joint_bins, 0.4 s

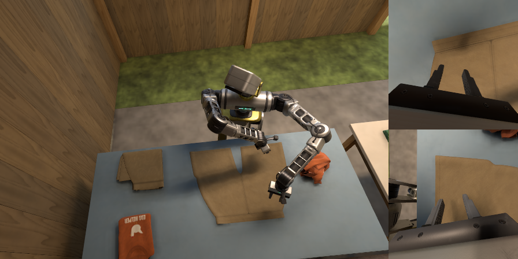R joints 117 -11 -117 105 -60 32 -20, 244 160 80, -16 35 -92, 90 44 1, 45. L joints 111 33 -126 82 -75 61 30, 561 205 104, 21 -2 -98, -22 -97 -3, 45. Torso joints 360. Base. Camera 943 -115 1426, -50 -13 -85, -14 99 -6

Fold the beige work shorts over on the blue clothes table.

127 101 127 114 118 112 164 103 114 127 133 120 110 127 177 103 128 128 128 128
